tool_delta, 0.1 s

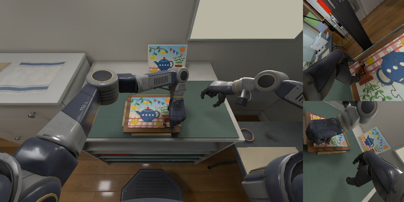R 279 477 345, -2 100 2, -71 -3 70, 32, tips 15 14 125, 15 79 125, 7 43 74, -10 40 66, -22 39 59. L 96 555 271, 0 100 -3, 1 3 100, 27, tips 15 -17 125, 15 -75 125, 6 -43 69, -10 -41 61, -21 -40 55. Base. Head 0 54. Camera 605, 0 81 59, 100 0 0

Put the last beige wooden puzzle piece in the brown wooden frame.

R500500500500500500499t500500500i500500500m500500499r500500500l500500499 L501500500500500500485t500496499i500504499m500500500r500501500l500500500 B500500500
